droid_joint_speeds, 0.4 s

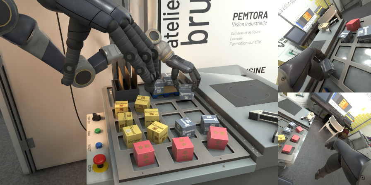R joints -83 78 47 113 -80 -100 -20, 398 -24 1040, 0 0 -100, 100 0 0, 96, tips 15 -12 123, 21 106 124, 4 106 125, -13 107 122, -28 104 102. L joints 49 49 -20 53 53 -69 -61, 604 475 787, 21 0 -98, -91 38 -19, 42, tips 16 -17 124, 21 -74 125, 4 -74 125, -13 -74 122, -28 -71 109. Torso joints 495. Base. Camera 458 -308 1157, -5 89 -44, 100 4 -2

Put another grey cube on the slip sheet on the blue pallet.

[0.00, 0.00, 0.00, 0.00, 0.00, 0.00, 0.00, 0.00, 0.000, 0.000, 0.000, 0.000, 0.000, 0.000, 0.000, 0.000, 0.000, 0.000, 0.000, 0.000, 0.000, 0.000, 0.000, 0.07, 0.01, -0.01, 0.17, -0.43, 0.00, 0.76, 0.71, 0.000, 0.000, 0.000, 0.000, 0.000, 0.000, 0.000, 0.000, 0.000, 0.000, 0.000, 0.000, 0.000, 0.000, 0.000, 0.000, 0.000, 0.000, 0.000]
